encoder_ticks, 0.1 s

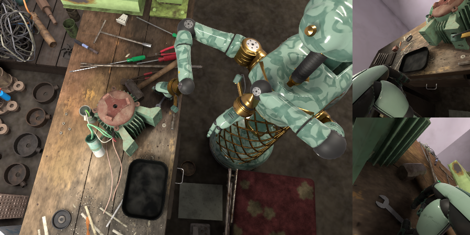R joints 106 63 70 122 -117 -104 125, 373 -305 18, 0 0 -100, 35 -94 0, 12, tips 14 22 91, 14 57 91, 5 37 62. L joints 145 6 83 103 106 81 -85, 326 -40 189, 0 0 -100, -100 0 0, 61, tips 13 11 103, 13 -89 104, 5 -37 63. Torso joints 542. Camera 594 68 1023, -19 -25 -95, -79 61 0
3253,2767,2848,3433,720,869,3472,12,14,22,91,14,57,91,5,37,62,3694,2112,2988,3219,3254,2967,1081,61,13,11,103,13,-89,104,5,-37,63,542

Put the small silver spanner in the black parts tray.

3225,2761,2827,3429,695,893,3498,12,14,22,91,14,56,91,5,37,62,3694,2112,2988,3220,3254,2967,1081,61,13,10,103,14,-89,104,5,-37,63,542
